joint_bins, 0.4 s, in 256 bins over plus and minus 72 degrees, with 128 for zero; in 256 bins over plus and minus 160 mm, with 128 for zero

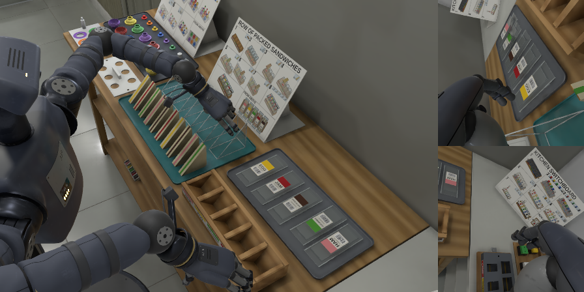R joints -15 131 24 121 96 -49 55, 492 -275 302, 0 0 -100, 100 0 0, 96, tips 15 -12 123, 21 106 124, 4 106 125, -13 107 122, -28 104 102. L joints 65 84 -70 116 76 -42 -25, 522 363 149, 37 25 -89, -61 79 -3, 73, tips 15 -3 124, 24 -90 126, 6 -91 125, -10 -40 67, -21 -39 60. Torso joints 700. Base. Camera 492 -704 1111, 1 71 -71, 100 -1 0

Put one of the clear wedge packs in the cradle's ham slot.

128 128 128 128 128 128 128 255 128 128 128 128 128 128 128 128 128 128 128 128 128 128 128 121 127 124 117 142 139 97 193 128 128 128 128 128 128 128 128 128 128 128 128 128 128 128 128 128 128 128
